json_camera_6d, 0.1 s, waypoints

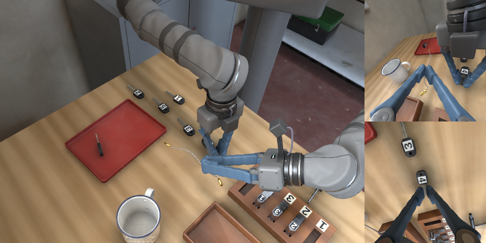R 89 76 788, 3 70 72, 84 -41 36, 6. L 56 93 677, -90 1 44, 42 -30 86, 0. Camera 1586, 3 -62 -78
{"right": {"position": [0.089, 0.076, 0.788], "rotation": [-0.542, -0.588, 0.600, 0.840, -0.408, 0.358], "gripper": 0.006}, "left": {"position": [0.056, 0.093, 0.677], "rotation": [-0.145, -0.953, -0.267, 0.420, -0.304, 0.855], "gripper": 0.000}}

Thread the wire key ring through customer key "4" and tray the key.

{"right": {"position": [0.090, 0.065, 0.774], "rotation": [-0.549, -0.588, 0.594, 0.835, -0.413, 0.363], "gripper": 0.000}, "left": {"position": [0.056, 0.093, 0.677], "rotation": [-0.145, -0.953, -0.267, 0.420, -0.304, 0.855], "gripper": 0.000}}
